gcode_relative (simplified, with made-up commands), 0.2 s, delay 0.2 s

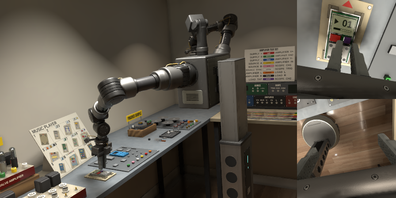R 305 -465 436, 0 0 -100, 0 -100 0, 110. L 424 510 45, 12 1 -99, 4 -100 0, 16. Base. Camera -643 1603 623, 55 -82 -16, -83 -55 -9

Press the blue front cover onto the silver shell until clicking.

T2 G91 G1 X0.0 Y-0.1 Z1.1
